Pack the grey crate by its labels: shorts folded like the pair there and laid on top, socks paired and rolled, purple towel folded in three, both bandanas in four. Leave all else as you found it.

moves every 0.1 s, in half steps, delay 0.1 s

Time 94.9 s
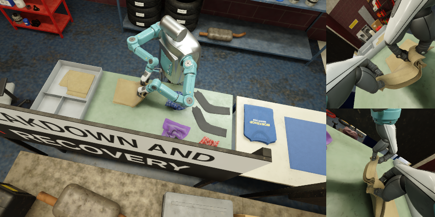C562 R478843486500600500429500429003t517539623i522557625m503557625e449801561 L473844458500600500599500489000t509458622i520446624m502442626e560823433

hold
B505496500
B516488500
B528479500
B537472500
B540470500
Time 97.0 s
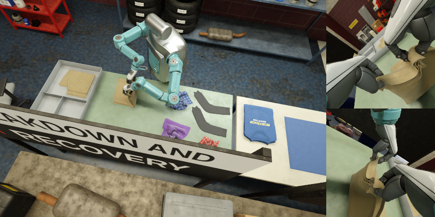C562 R449843490500600500429500429003t517539623i522557625m503557625e420801564 L445844462500600500599500489000t509458622i520446624m502442626e532823437

hold
hold
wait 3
R489502501500500497500 L490502502500500497500
R477506501501502496500e488494514 L479506503
R462514504501504493500e483498522 L465512504500500494500
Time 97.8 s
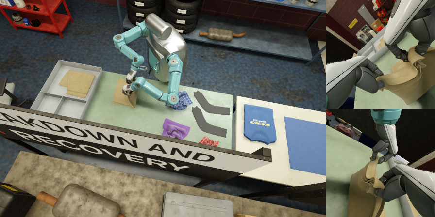C562 R448844490501600500429501429003t517539623i522557625m503557625e420801565 L443844463501600500599499489000t509458622i520446624m502442626e531823437

R452518503501504490500e479508530 L458516503498500493500
R451520502499504489500 L455518503498500490500
R452522503501504490500 L455522503498500490500
R454524504501504490500 L456524504498500493500
R456526504501504490500 L458524506498500493500
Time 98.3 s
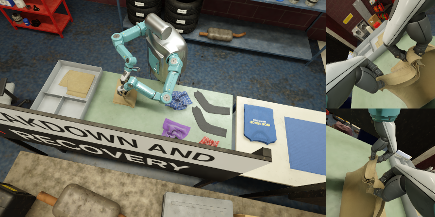C562 R436849490510600501427508432003t517539623i522557625m503557625e415804571 L432849463508600499599492489000t509458622i520446624m502442626e518825440

R458528506501504493500 L459528504
R461530505500504494500 L460530503498500496500
R461534505 L463534502498500496500
R461536505498502496500 L463536505500500494500
R463538505498502496500 L463538505
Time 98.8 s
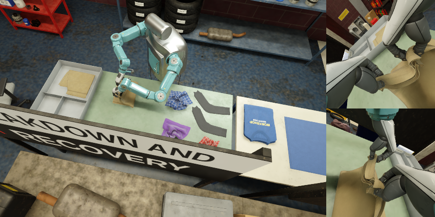C562 R425857491516599500426512434003t517539623i522557625m503557625e412809577 L422857464514599498599486489000t509458622i520446624m502442626e507826445

R463538505498504496500 L465538504500500497500
R465540504500504494500 L466540502498500496500
R465540504 L466540502498500496500
R466540505500502497500e498514509 L468538504500500497500
R466538505498504499500e496512510 L469538505
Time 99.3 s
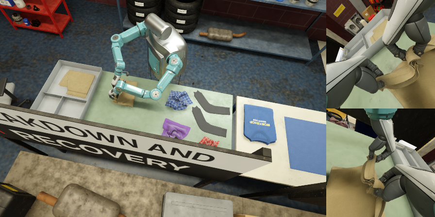C562 R416867492520598499425515436003t517539623i522557625m503557625e412815581 L413867465518598498598482490000t509458622i520446624m502442625e499829451

R468538504 L469540502498500499500
R469540505500502500500 L469540502
R469542505500504500500 L469540505
R469542505 L470542503500500500500
R470542503498502499500 L472544502
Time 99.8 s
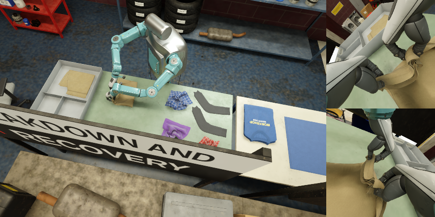C562 R408878493521598498423515438003t517539623i522557625m503557625e412820583 L405878466519598498598481490000t509458622i520446624m502442625e491831458

R470540503498502499500 L473542503498500499500
R478534504 L479534503
R485524502499502502500 L483522501
R493514502 L492512501
hold
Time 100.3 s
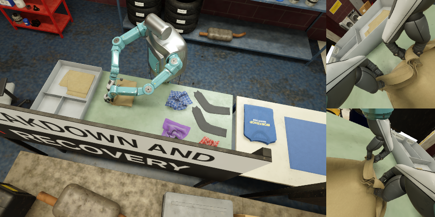C562 R402887494521598496422515439003t517539623i522557625m503557625e413825584 L399887467520598498597480490000t509458622i520446624m502442625e485831466

hold
hold
R497500500
hold
hold
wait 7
